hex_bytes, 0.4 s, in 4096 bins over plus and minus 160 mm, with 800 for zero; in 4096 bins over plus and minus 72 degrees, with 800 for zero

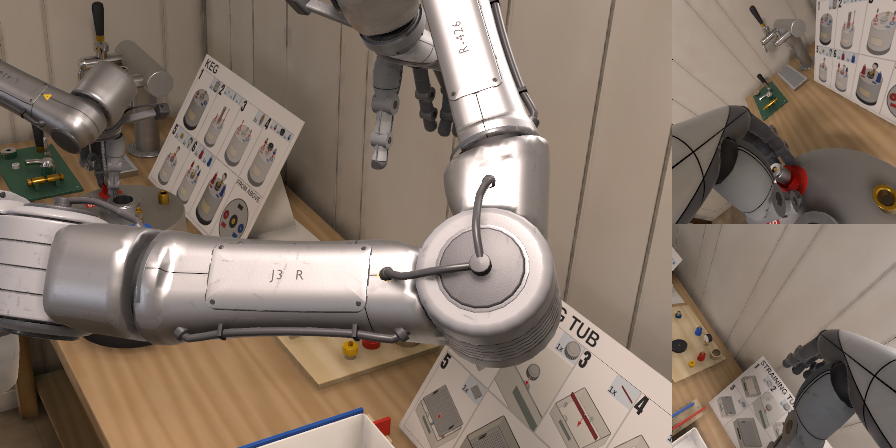R 90 441 1015, 0 100 0, 62 0 79, 104, tips 9 -10 133, 25 112 135, 7 113 135, -11 113 131. L -356 756 1514, 0 100 1, 41 0 -91, 29, tips 15 -28 134, 25 -74 135, 7 -73 135, -11 -43 71. Base. Camera 980, 1 48 88, 100 -3 0

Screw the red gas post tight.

7FF8078038008008000008008008008008008008008008008008008007EA7E98097FD7FA81BDC38147A87FE800870800800849806800800800800800800
